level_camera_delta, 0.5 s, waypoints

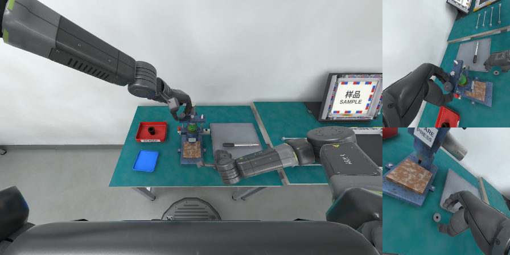R 134 642 257, 0 100 0, 17 0 99, 44, tips 15 17 124, 24 76 126, 6 76 125, -10 40 66, -21 39 59. L -40 384 358, 0 100 0, -73 -1 -68, 30, tips 15 -25 125, 23 -69 126, 7 -69 126, -10 -40 66, -21 -39 59. Base. Head 0 52. Camera 1444, 0 79 61, 100 0 0

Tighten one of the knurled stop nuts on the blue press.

R500500500500500500499t500500500m500500500r500500500l500500500 L500500501501433500501t500500500i500500500m500500500r500500500l500500500
